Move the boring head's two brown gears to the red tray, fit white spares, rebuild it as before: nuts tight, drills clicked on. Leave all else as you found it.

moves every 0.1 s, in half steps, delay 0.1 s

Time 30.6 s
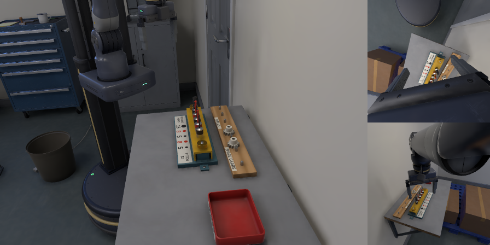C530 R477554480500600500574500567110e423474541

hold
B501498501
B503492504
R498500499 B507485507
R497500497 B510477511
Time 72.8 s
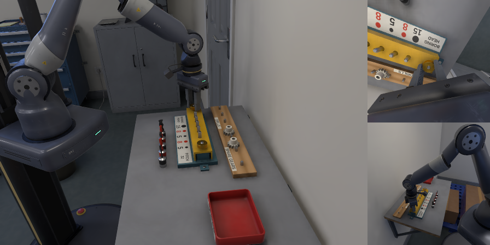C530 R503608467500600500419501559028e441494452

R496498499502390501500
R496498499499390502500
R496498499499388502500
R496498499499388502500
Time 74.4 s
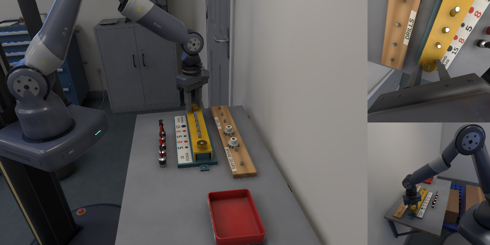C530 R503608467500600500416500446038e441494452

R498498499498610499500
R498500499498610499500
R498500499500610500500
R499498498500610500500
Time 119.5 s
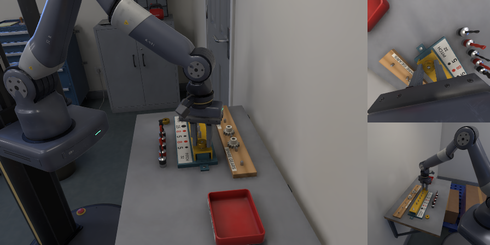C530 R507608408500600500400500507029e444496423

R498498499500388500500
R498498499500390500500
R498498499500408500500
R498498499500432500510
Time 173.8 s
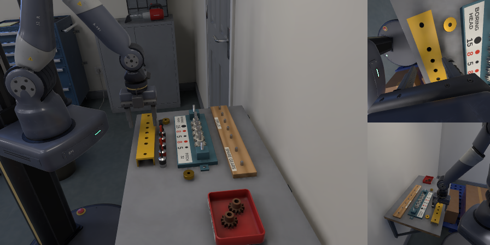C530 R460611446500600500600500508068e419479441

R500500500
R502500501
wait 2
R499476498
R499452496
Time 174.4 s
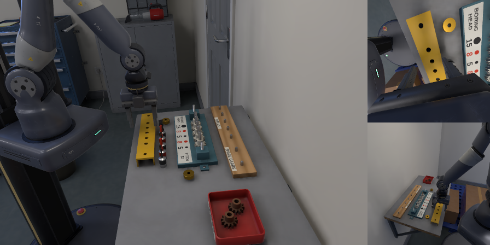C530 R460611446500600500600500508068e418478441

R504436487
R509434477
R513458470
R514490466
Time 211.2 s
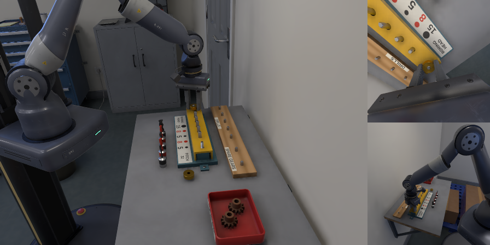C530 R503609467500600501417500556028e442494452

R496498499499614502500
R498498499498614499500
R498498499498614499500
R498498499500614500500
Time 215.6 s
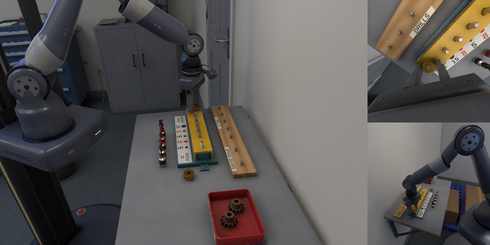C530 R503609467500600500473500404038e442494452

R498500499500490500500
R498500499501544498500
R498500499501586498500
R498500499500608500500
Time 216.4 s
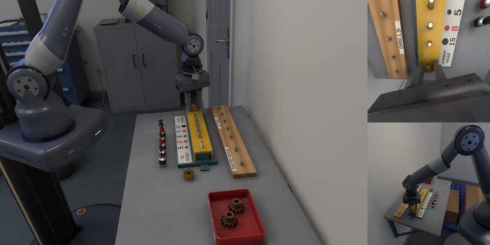C530 R503609467500600500402500480027e442494452

R498500499498620499500
R496500499500618500500
R496500499500618500500
R496500499500614500500
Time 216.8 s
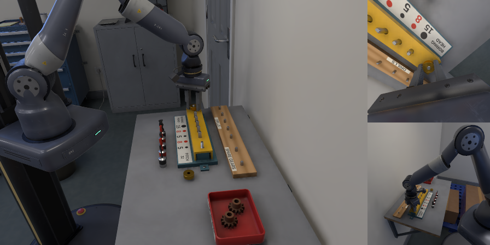C530 R503609467500600500423500564027e442494452

R496500499498598499500
R496500499498574499500
R496500499500544500500
hold
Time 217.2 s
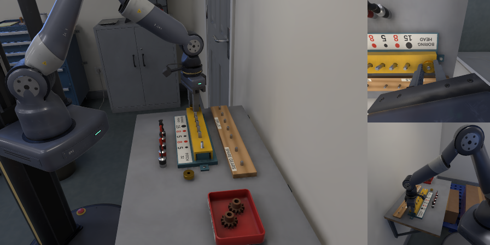C530 R503609467500600500469500595027e442494452

hold
R496500499500528500500
R496500499500556500500
R496500499500564500500
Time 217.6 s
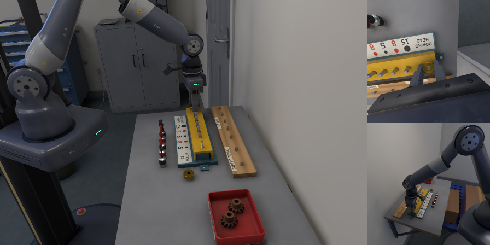C530 R503609467500600501490499600027e442494452

R496498499500564500500
R496498499499566502500
R496498499498566501500
R496498499498566499500
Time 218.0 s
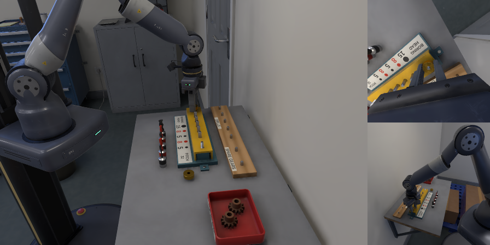C530 R503609467500600500538500593027e442494452

R496498499500566500500
R498498499500494500500
hold
hold
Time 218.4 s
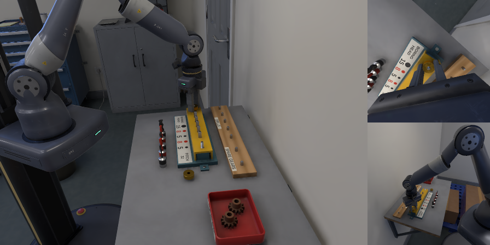C530 R503609467500600500548500588027e442494452

hold
hold
R499498498500506500500
R499498498500514500500
R499498498500514500500
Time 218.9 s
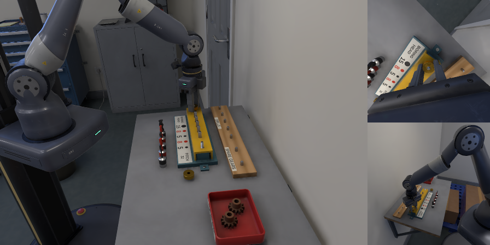C530 R503609467500600500550500587027e442494452

hold
hold
R498498499500506500517
hold
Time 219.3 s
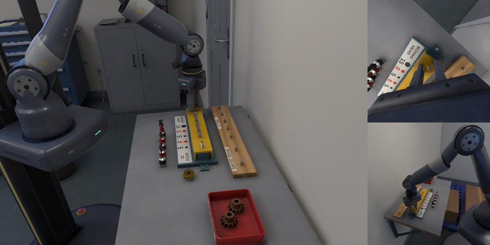C530 R503609467500600500552500585031e442494452

hold
hold
R496494499
R497474497
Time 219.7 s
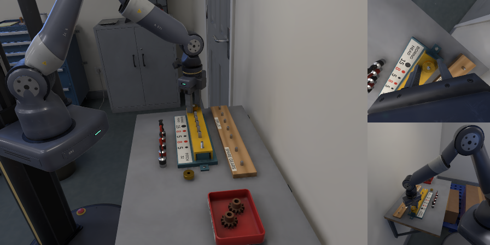C530 R503609467500600500554500584044e442494452

R498452491
R497442468500492500500
R494446440500486500500
R493470417500480500500
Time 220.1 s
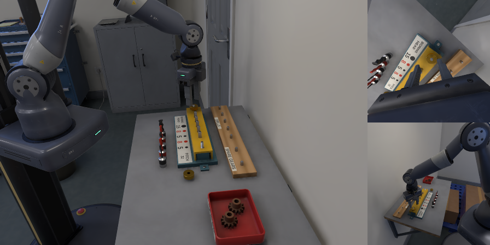C530 R502598461500600500549500587044e436489447

R490494404500476500500
R492510398500476500500
R491516400500476500500
R489518399500476500500
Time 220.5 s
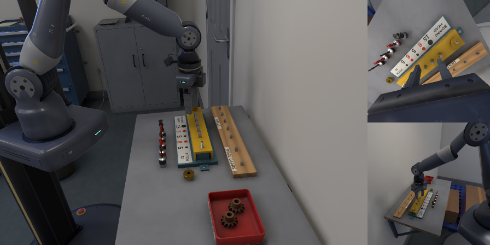C530 R501599439500600501533499595044e435488438

R489516399498476499500
R490516397498474499500
R492516398500474500500
R492516398500476500500
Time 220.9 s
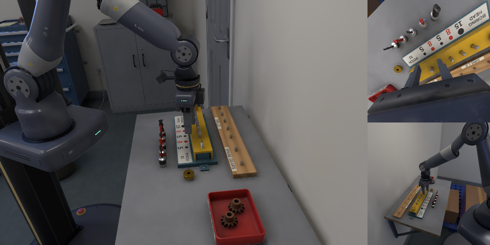C530 R499603417500600501514499599044e436489428

R492518398500478500500
R491522402498478499500
R491528408498478499500
R493532431500482500500
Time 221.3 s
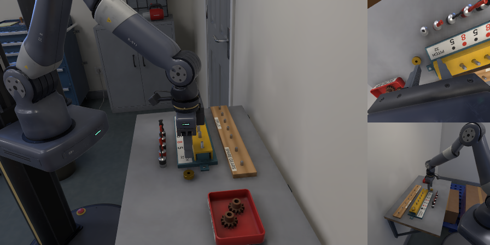C530 R498608396500600500497500600044e439493417

R496534457500488500500
R497520480
hold
hold
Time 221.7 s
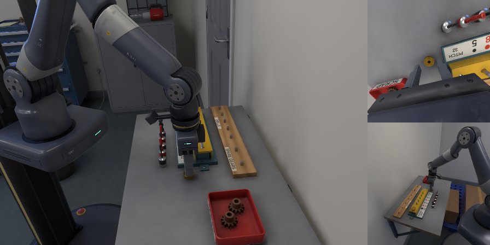C530 R497613390500600500492500600044e441496413

hold
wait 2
R499498502
hold
hold
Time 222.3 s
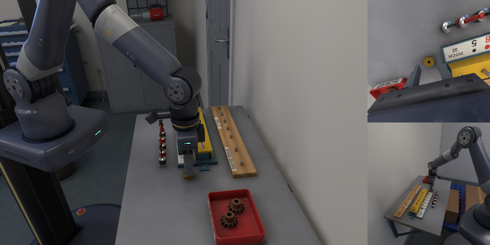C530 R497613390500600500492500600044e441496413

R498500499
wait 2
R498512501
R498526501
R498532499
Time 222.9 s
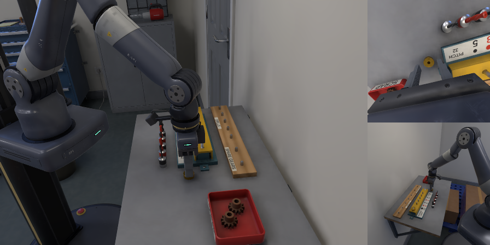C530 R497616390500600500492500600044e442498413

R498528499
R498518499
R498508501500500500460
R498502499500498500460
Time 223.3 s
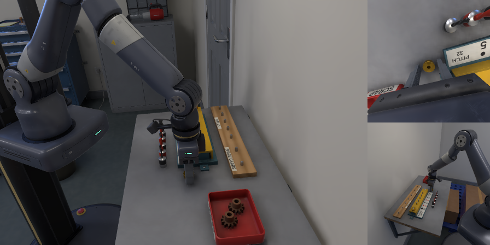C530 R497621390500600500492500600044e445500412

R498498499500498500460
R498498499500500500465
hold
hold
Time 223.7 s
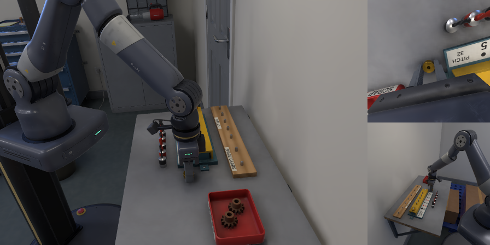C530 R497621390500600500491500600028e445500412

R498496501501496498500
R501482504501472498500
R502468507500442500500
R506460514500418500500
R509462519500408500500
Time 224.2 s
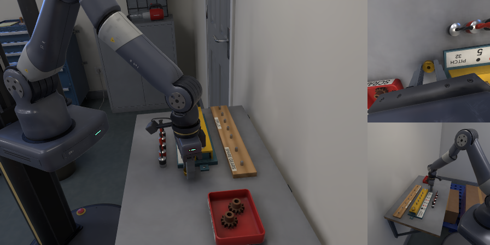C530 R498616391500600500463500593028e442497414

R510462522500412500500
R510464522500420500500
R510464522500430500500
R510464522500434500500
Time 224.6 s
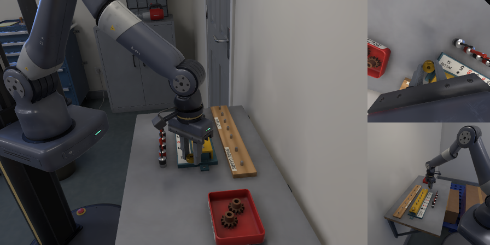C530 R500609396500600500415500552028e440494418

R510466522501432498500
R512466524502426499500
R512468524502412501500
R512472524500400500500
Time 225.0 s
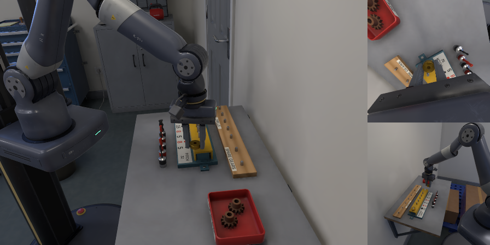C530 R503601401500600500400500501028e439492421

R510480522500402500500
R507490519500412500500
R508494517500416500500
R508498515501422498500
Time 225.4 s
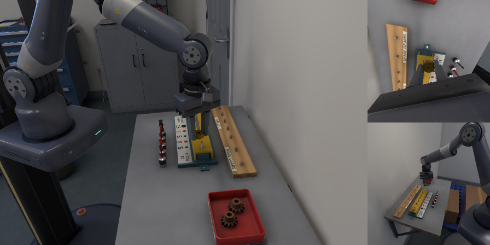C530 R506598406500600500424500435028e439492423

R505514512502452499500
R502528509
R501522504500498500500
hold
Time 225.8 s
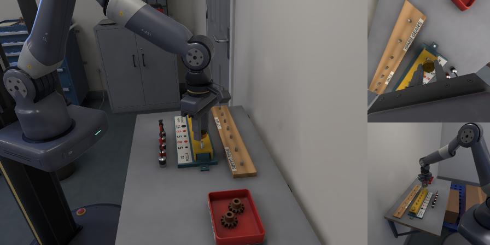C530 R507602408500600500446500416028e441493424

R498498499
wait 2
R498500499
R498502499
R496506499
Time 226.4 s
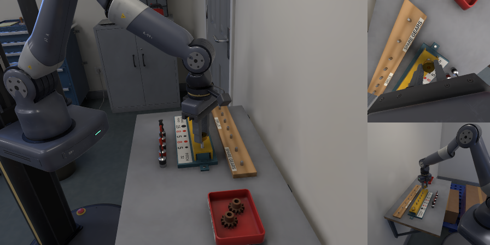C530 R507603408500600500446500416028e441494424

R496508499
R498508499
R498508499
R498508499
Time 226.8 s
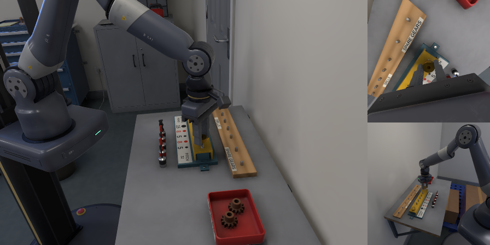C530 R507604408500600500446500416028e442494423

R498508499
R498508499
R498508499
R498508499
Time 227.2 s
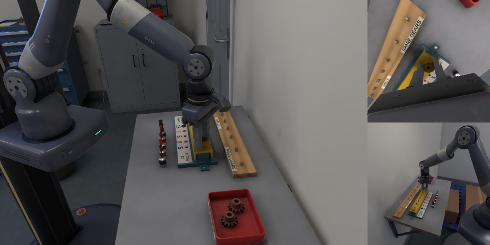C530 R507607408500600500446500416028e443495423

R498508499
hold
R496502499
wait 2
R496502499500512500500
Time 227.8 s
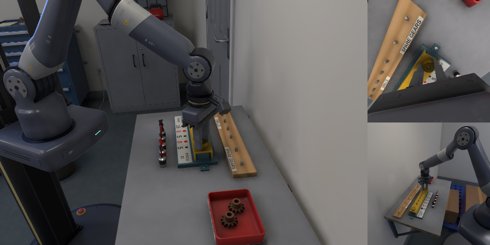C530 R507608408500600500446500416028e444496423

R496502499500526500500
R496502499500542500500
R496502499500562500500
R496502499500584500500
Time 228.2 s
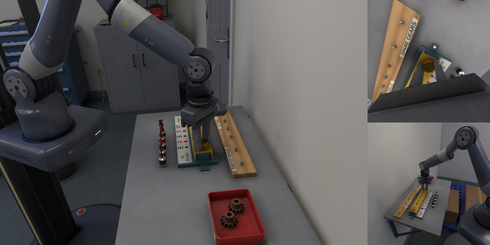C530 R507608408500600500427501431028e444496423

R496502499499602502500
R496502499498610501500
R496502499498612499500
R496502499500614500500
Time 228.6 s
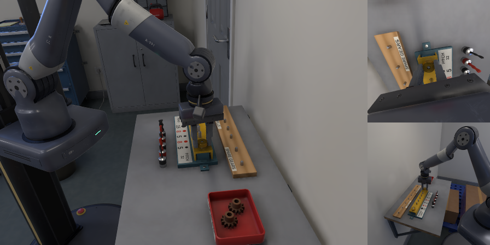C530 R507608408500600500400500500028e444496423

R496502499500612500500
R496502499500612500500
R496502499500614500500
R496502499500612500500
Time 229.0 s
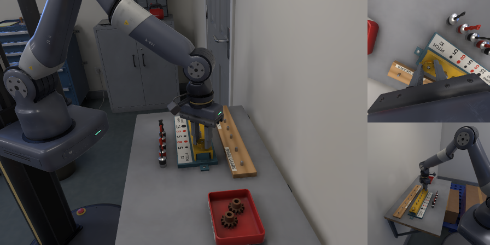C530 R508608408501600500432500573028e444496423

R496502499500614500500
R496502499500612500500
R496502499500612500500
R496502499500614500500
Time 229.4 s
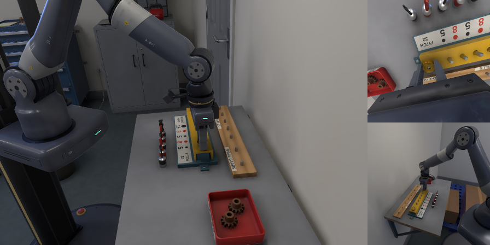C530 R508608408501600500509500600028e444496423

R496500499499614502500
R496500501499612502500
R496500501498612499500
R496500501498612499500
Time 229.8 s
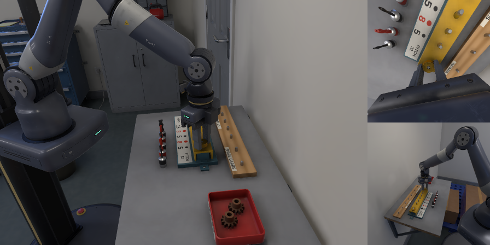C530 R508608408500600500580500559028e444496423

R496500501500610500500
R496500501500610500500
R496500501500612500500
R496500501500610500500
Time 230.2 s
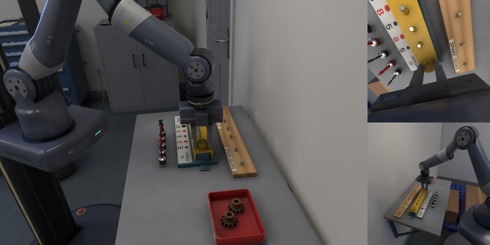C530 R507608408500600500598500480028e444496423

R496500501500612500500
R496500499500612500500
R496500499500608500500
R496500499500594500500
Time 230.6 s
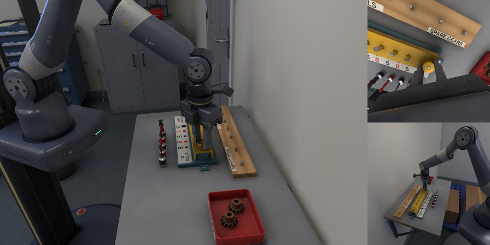C530 R507608408500600500552500415028e444496423

R496500499500568500510
R496500499500512500500
R496500499500458500500
R498498499500418500500
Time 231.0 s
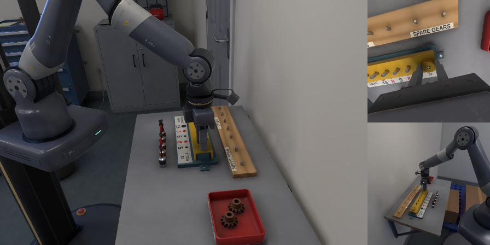C530 R507608408500600500525500403038e444496423

R499498502500396500500
R499498502500388500500
R498498499500386500500
R498498499500388500500
